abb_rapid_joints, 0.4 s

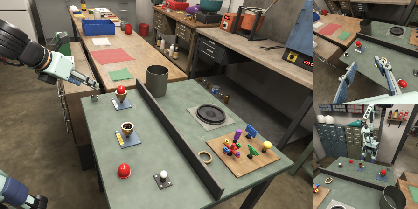R joints -15 -9 -11 137 61 34 80, 432 164 279, 45 54 -71, 81 -58 8, 65. Torso joints 408. Base. Camera 528 -473 635, 21 79 -58, 98 -20 8
MoveAbsJ [-14.7,-9.1,-11.3,136.7,60.9,34.3,79.7], vmax, fine, tool0;
g_MoveTo 65.2;
Set_torso [408.4];
Set_base [0.0,0.0,0.0];

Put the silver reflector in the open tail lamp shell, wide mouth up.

MoveAbsJ [-23.7,-1.3,-2.2,137.9,80.8,19.4,74.4], vmax, fine, tool0;
g_MoveTo 56.1;
Set_base [0.2,0.0,0.0];
